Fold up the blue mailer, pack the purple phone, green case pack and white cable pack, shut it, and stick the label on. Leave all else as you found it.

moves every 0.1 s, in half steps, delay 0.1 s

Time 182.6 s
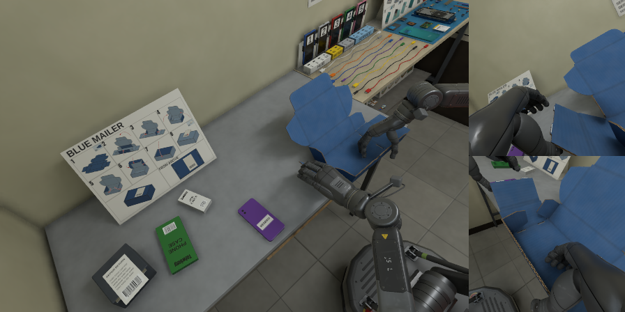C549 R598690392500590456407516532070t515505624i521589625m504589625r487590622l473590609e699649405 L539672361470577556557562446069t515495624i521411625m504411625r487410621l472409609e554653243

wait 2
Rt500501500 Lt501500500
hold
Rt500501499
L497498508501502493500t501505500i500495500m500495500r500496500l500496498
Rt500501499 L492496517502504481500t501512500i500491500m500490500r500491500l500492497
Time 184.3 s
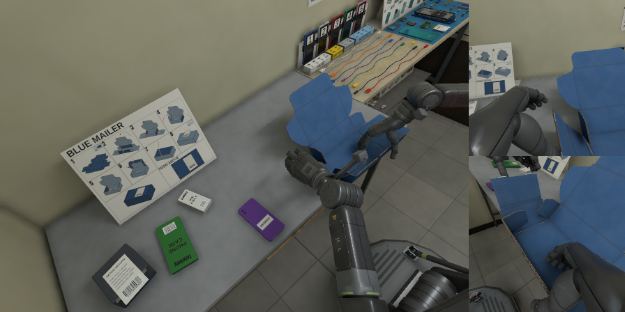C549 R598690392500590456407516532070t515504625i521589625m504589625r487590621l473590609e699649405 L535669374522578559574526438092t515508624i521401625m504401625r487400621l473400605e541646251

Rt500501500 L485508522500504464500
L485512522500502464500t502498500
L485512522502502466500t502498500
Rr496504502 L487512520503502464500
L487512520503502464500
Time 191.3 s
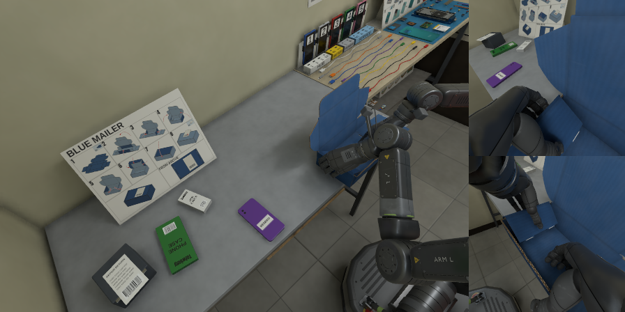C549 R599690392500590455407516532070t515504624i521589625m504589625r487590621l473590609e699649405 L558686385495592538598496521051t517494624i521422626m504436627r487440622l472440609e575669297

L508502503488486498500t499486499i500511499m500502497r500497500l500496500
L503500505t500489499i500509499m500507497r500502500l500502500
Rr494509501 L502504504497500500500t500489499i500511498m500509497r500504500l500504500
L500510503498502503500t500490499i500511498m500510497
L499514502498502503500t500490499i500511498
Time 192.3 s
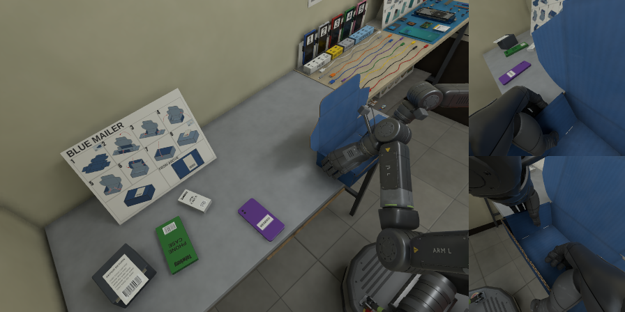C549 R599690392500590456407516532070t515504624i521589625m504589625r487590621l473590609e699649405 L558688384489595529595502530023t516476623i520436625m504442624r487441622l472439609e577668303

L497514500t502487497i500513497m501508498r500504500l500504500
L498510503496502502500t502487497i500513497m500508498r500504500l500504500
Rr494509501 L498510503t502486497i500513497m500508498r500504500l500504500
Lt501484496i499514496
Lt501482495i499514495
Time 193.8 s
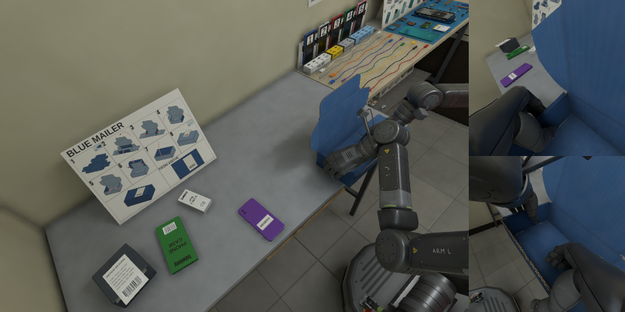C549 R599690392500590456407516532070t515504624i521589625m504589625r487590622l473590609e699649405 L556689383486595527595506530004t517466622i519445625m504450625r487453622l472451609e576668303

L502508507501502498500t498496499i500509497
Lt497498500i500508497
Lt497499500i500507497m500502499
L502510507t498496499i500510496m500506497
L504512508t498493498i500511496
Rr494510500 L502516507
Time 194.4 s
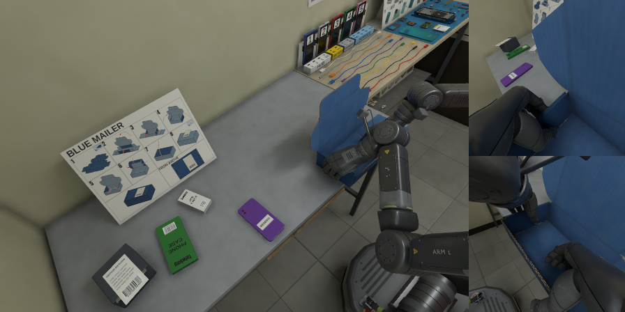C549 R599690392500590456407516532070t515504624i521589625m504589625r487590622l473590609e699649405 L556690382486595527595506530005t517468623i521445625m504451625r487453622l472451609e576668302

L502518507i499509497m501505498
L502520507
L502524507i499509496
Li500510496m501504498
Rr494509501 L503518505
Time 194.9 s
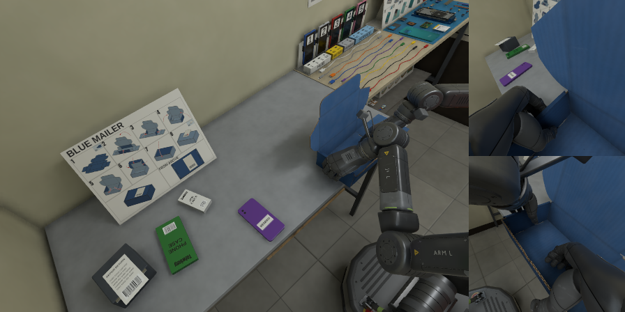C549 R599690392500590456407516532070t515504624i521589625m504589625r487591621l473590609e699649405 L556691382486595527595506530004t517468623i520445625m504452624r487453622l472451609e576668302

hold
Rr495509502
hold
Lt497491497i499511496
L503518505t497490497
L503522505
L503524505t499487496i499509497m500503499
L503526505
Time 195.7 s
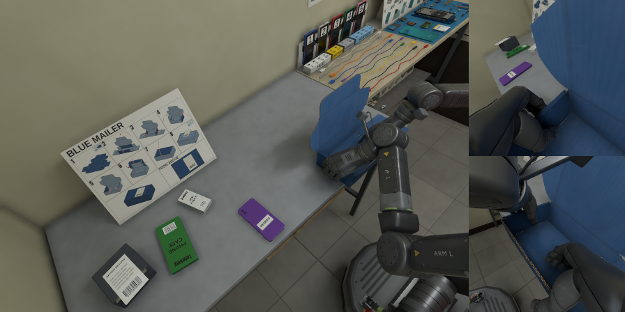C549 R599690392500590456407516532070t515504624i521589625m504589625r487590622l473590609e699649405 L556692382485595528595506530004t517468623i522446625m505452624r487453622l472451609e577668302

hold
hold
Rr494509500 L503504505
L502490504t498491498i499509497
L501476506t498494498i499508497m500503498
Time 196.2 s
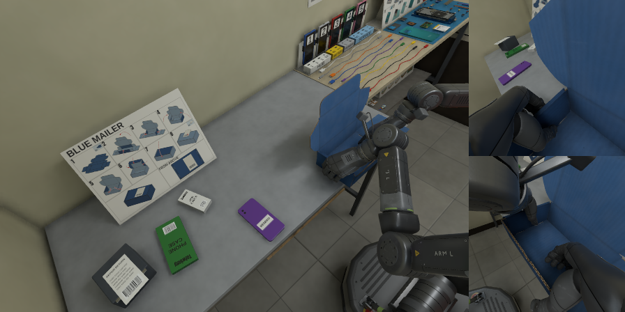C549 R599690392500590456407516532070t515504624i521589625m504589625r488590622l473590609e699649405 L556692382486595527595506530004t518466623i521444626m504450625r487453622l472451609e577669301

L501468506503500500500t498495498i499507497
L500468503516496500500t498495498e495500493
L501480498528494500500t499496499m500503499
Rr494510501 L501490498537492499500i500506498
L501494498537490499500t500496499
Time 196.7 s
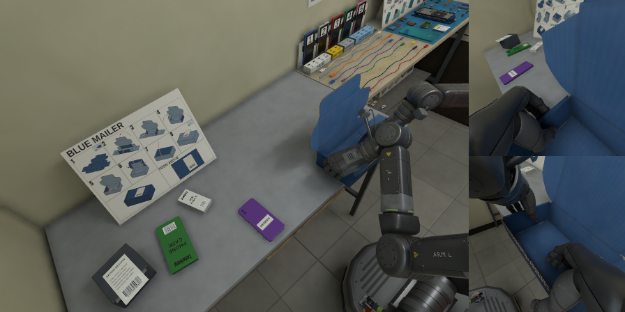C549 R599690392500590455407516532070t515504624i521589625m504589625r488590621l473590609e699649405 L556688382485592537594502533006t516468623i521444625m504449626r487453622l472451609e576669300

L500496497537488499500t500497499
L501496498538488500500i500505498m501505497
Rr494510501 L500496500540490498500r501501499
L500498500537490499500t501496499i500503499
L500500503526494500500
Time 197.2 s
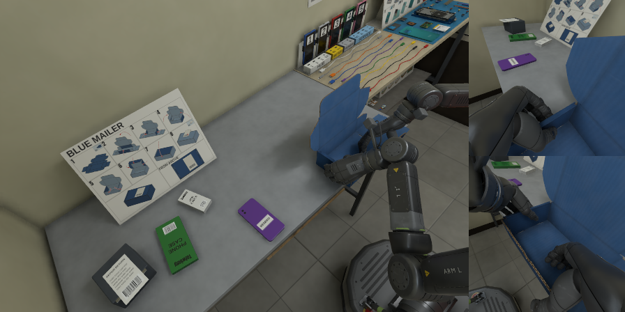C549 R599690392500590456407516532070t515504624i521589625m504589625r487590621l473590609e699649405 L556687382481577561591490541007t516469623i521446625m504449626r487452622l472451609e580672290

R508524493 L501502506i500501500r500501499
R507508495 Lt501492498i500503500m500507497
R507490495493498489500
R501480498507496495500
R496474502523494503500r497505500 Lt502492498i500502499r501500500
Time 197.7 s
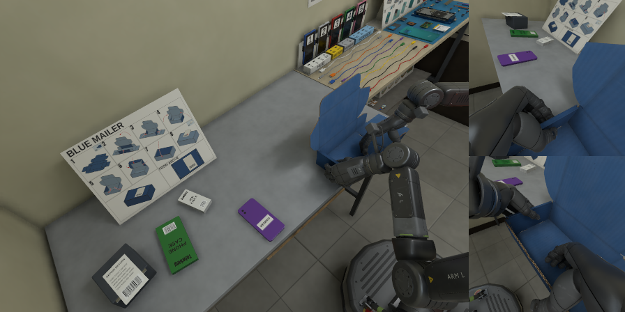C549 R600689391503589455407519532070t515504624i521589625m504589625r483597622l473590609e699649405 L556687382480572566590487542006t517470624i521447625m503450626r487452621l472451609e582673286

R492468501534494509500r503496500 L500500500501500498500
R493468499537494511500r505491500e502490507
R494464501537494511500r505493500 Lt501492498i499501500r499499500
R493456502537494511500r503495499
R493434502529494508500
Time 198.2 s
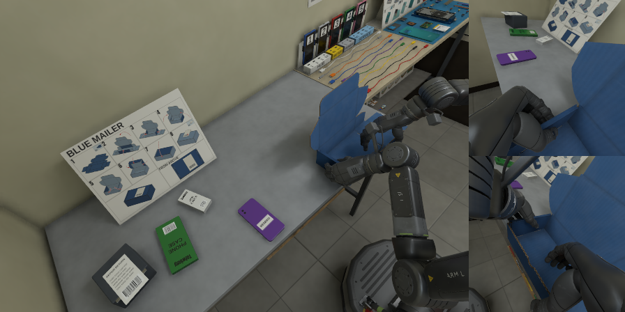C549 R598682393497598482405502530070t515504624i521589625m504589625r487592622l473590609e699647407 L556687383480572566590487542007t517470624i521447625m503450625r488451621l472451609e582673287

R492414504521490506500
R488426508512480502500
R483454515506468499500
R479480517504460498500
R479490517504458498500
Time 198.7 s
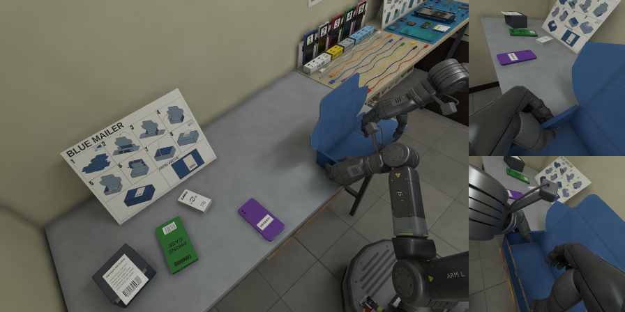C549 R595667396495600495401496514070t515504624i521589625m504589625r488590621l473590609e695641412 L556687383480572566590487542007t517470624i521447625m503450625r487451621l472451609e582673287

R479494517504460498500
R479496517502460497500
R478496515504460498500
R474498513504460498500
R470498509504460498500
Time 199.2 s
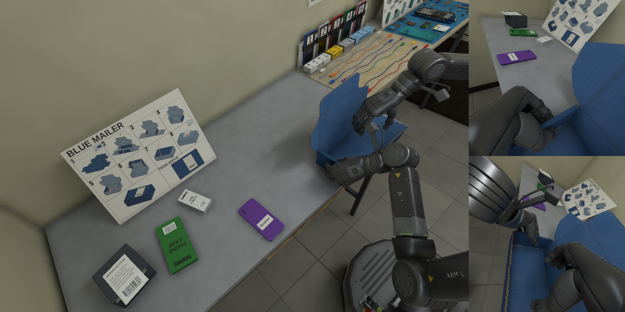C549 R590666400498600498402498479070t515504624i521589625m504589625r488590621l473590609e690636416 L556687383480572566590487542007t517470624i521447625m503450625r487451621l472451609e582673286

R462500503504460498500 Lt501491498m501507497
R440502483504462498500
R418506465503462500500
R402506450500464500500
R405506450500468500500
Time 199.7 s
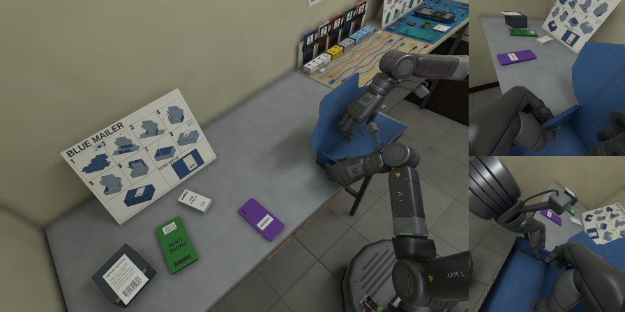C549 R576667397500600500415500447070t515504624i521589625m504589625r488590621l473590609e673633416 L556687383480572566590487542007t517470624i521447625m503450626r487451621l472451609e582673286

R436502465500480500500
R474500484502490501500
hold
hold
hold
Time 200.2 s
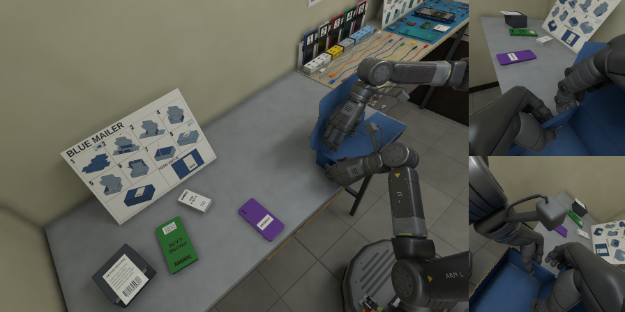C549 R565667392500600500422500437070t515504624i521589625m504589625r488590621l473590609e657632412 L556687383480572566590486542007t517470624i521448625m503451626r487451621l472451609e582673287

hold
hold
R502498497
hold
R502498497
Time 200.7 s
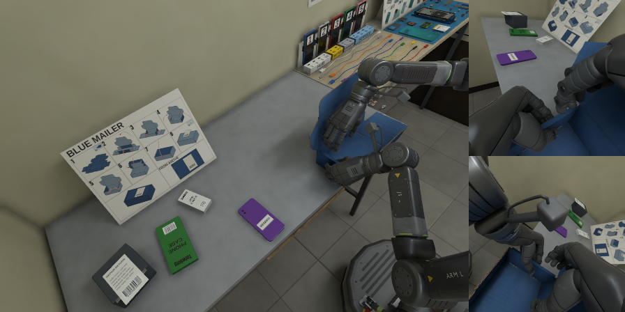C549 R565667391500600500422500437070t515504624i521589625m504589625r488590621l473590609e658633412 L556687383480572566590486542007t517470624i521448625m503451626r487451621l472451609e582673286

hold
R501498498
hold
Rt500504500i500496500m500496500r500496500l500497500
R497500495t500510500i500491500m500490500r500490500l500491500
R493502489500498500500t500512500i500488500m500488500r500488500l499490500
R492504488t500512500i500488500m500488500r500488500l499493499
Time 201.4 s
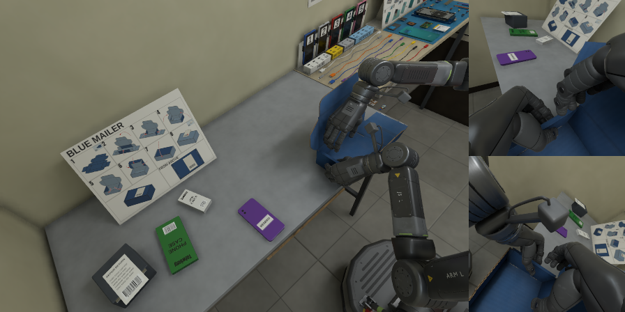C549 R565667391500600500422500437062t515508624i521585625m504585625r488585621l473586610e658633412 L556687383480572566590487542007t517470624i521448625m503451626r487451621l472451609e582673287

R493506489500496500500t500510500i500488500m500489500r500489500l499492499
R495508491t500508500i500495500m500495500r500495500l500495500
R496510492t500502500i500496500m500496500r500496500l500495500
R497512495t500503500
R498512496i500497500m500499500l500498500
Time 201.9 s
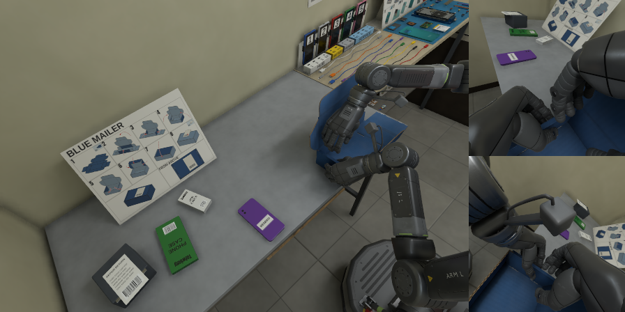C549 R563669389500600500424500435034t515522624i521571626m504571625r488571621l472574609e656633411 L556687383480572566590486542007t517470624i521448625m503451626r487451621l472451609e582673287

R500512497500498500500t499500500i500499500
R501512498t500501500
R500512500
R500514500
R501514498
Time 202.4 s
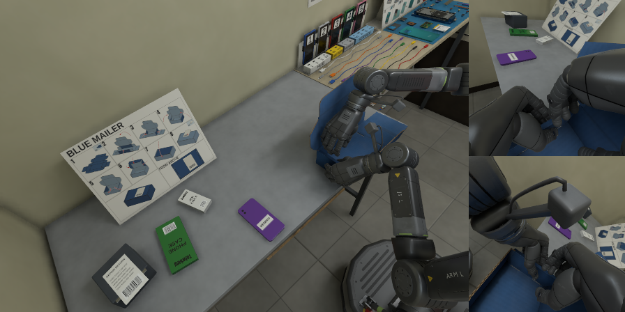C549 R563673389500600500424500435031t515524624i521569626m504569625r488570621l472572609e656635410 L556687383480572566590486542007t517470624i521448625m503451626r487451621l472451609e582673287

R501516498
R501516498 L500502500
R501518498 L500504500t500491498
R501518498 L500506500
R500516500 L500508500
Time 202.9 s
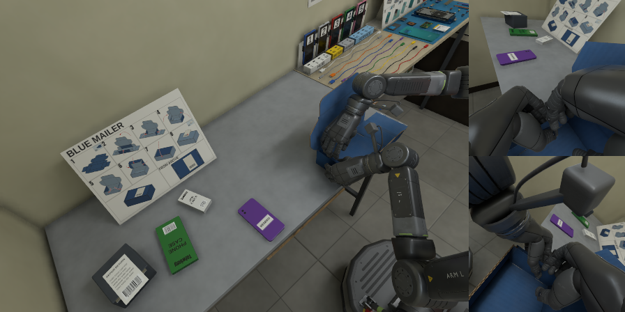C549 R563677388500600500424500435030t515524624i521569626m504569625r488570621l472572609e656637409 L556688383480572567590486542006t517470624i521448625m503451626r487451621l472451609e582673286

Ri500501500m500501501 Le494500498
hold
Ri500503500m500502502 L500506500
hold
Ri501504501m500503503
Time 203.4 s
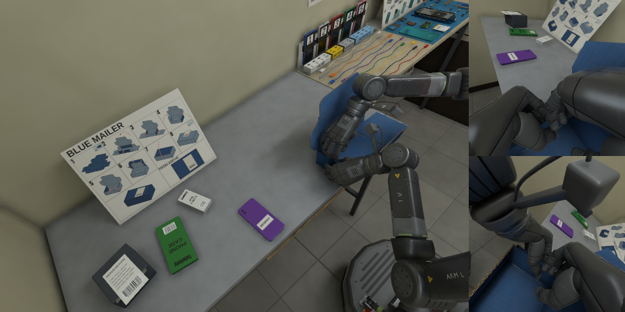C549 R563678388499600499424499435028t515524624i521567625m504567624r488570621l472572609e656637408 L556688383480572567590486542006t518471624i521448625m504451625r487451621l472451609e581673286

R503514502 L500508500
R503516500i501504501m500504503
R501514498 L502510501
R501516498m499505502 L502512501
Ri500502500
